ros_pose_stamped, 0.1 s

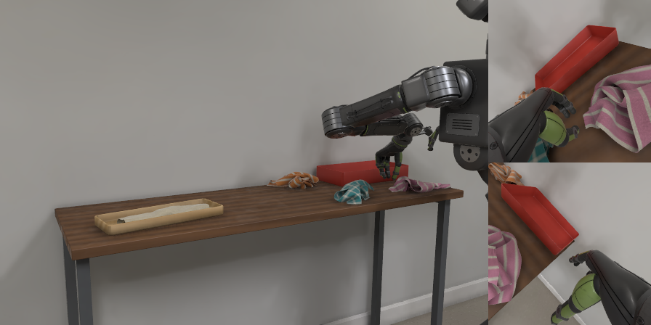R 407 -281 138, -1 0 -100, 97 26 -1, 96, tips 15 -12 123, 24 106 124, 6 106 125, -10 40 66, -21 39 60. L 380 39 62, 0 1 -100, -100 6 0, 22, tips 15 -28 124, 24 -65 126, 6 -65 126, -10 -40 65, -21 -39 59. Base. Camera -851 1285 376, 88 -45 -16, -46 -89 0
right_pose: {position: {x: 0.4073, y: -0.2813, z: 0.1383}, orientation: {x: -0.609, y: -0.793, z: 0.001, w: 0.003}}
right_gripper: {position: 0.0960}
right_thumb: {thumb_x: 0.0148, thumb_y: -0.0121, thumb_z: 0.1230}
right_index: {index_x: 0.0237, index_y: 0.1061, index_z: 0.1242}
right_middle: {middle_x: 0.0065, middle_y: 0.1062, middle_z: 0.1252}
right_ring: {ring_x: -0.0096, ring_y: 0.0401, ring_z: 0.0658}
right_little: {little_x: -0.0212, little_y: 0.0387, little_z: 0.0601}
left_pose: {position: {x: 0.3801, y: 0.0394, z: 0.0618}, orientation: {x: -0.684, y: 0.729, z: 0.003, w: 0.002}}
left_gripper: {position: 0.0225}
left_thumb: {thumb_x: 0.0154, thumb_y: -0.0277, thumb_z: 0.1239}
left_index: {index_x: 0.0243, index_y: -0.0651, index_z: 0.1260}
left_middle: {middle_x: 0.0061, middle_y: -0.0654, middle_z: 0.1258}
left_ring: {ring_x: -0.0096, ring_y: -0.0398, ring_z: 0.0655}
left_little: {little_x: -0.0210, little_y: -0.0390, little_z: 0.0594}
base: {forward: 0.0000, left: 0.0000, turn_left: 0.000}

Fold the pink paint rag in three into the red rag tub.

right_pose: {position: {x: 0.4074, y: -0.2812, z: 0.1383}, orientation: {x: -0.609, y: -0.793, z: 0.001, w: 0.003}}
right_thumb: {thumb_x: 0.0148, thumb_y: -0.0116, thumb_z: 0.1235}
right_index: {index_x: 0.0237, index_y: 0.1062, index_z: 0.1243}
right_middle: {middle_x: 0.0061, middle_y: 0.1053, middle_z: 0.1252}
right_ring: {ring_x: -0.0097, ring_y: 0.0401, ring_z: 0.0657}
right_little: {little_x: -0.0206, little_y: 0.0386, little_z: 0.0601}
left_pose: {position: {x: 0.3809, y: 0.0363, z: 0.0579}, orientation: {x: -0.671, y: 0.741, z: 0.004, w: 0.002}}
left_gripper: {position: 0.0219}
left_thumb: {thumb_x: 0.0146, thumb_y: -0.0284, thumb_z: 0.1246}
left_index: {index_x: 0.0242, index_y: -0.0651, index_z: 0.1262}
left_middle: {middle_x: 0.0059, middle_y: -0.0644, middle_z: 0.1257}
left_ring: {ring_x: -0.0097, ring_y: -0.0398, ring_z: 0.0657}
left_little: {little_x: -0.0208, little_y: -0.0386, little_z: 0.0589}
